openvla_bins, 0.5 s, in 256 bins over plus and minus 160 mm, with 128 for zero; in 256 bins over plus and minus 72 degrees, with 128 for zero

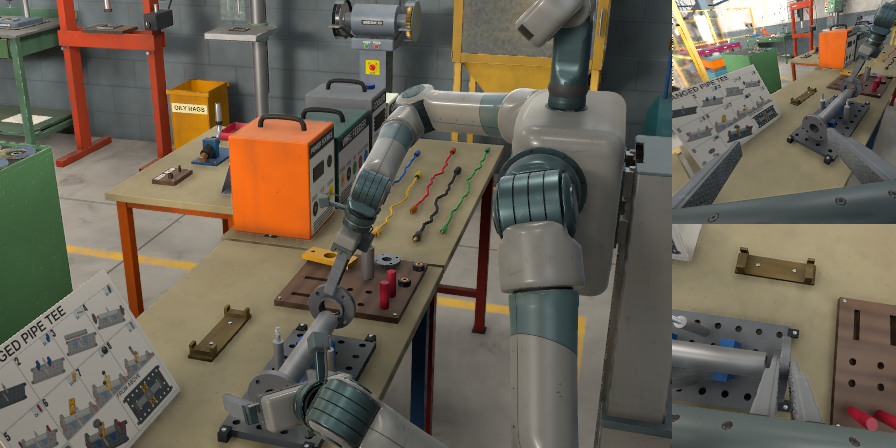R -9 140 1892, -31 83 47, 32 -37 87, 14. L -97 252 1286, -41 7 91, 89 -19 42, 128. Base. Camera 986, -1 -92 -38

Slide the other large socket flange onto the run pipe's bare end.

128 130 128 128 128 128 0 128 128 128 128 128 128 255 128 128 128
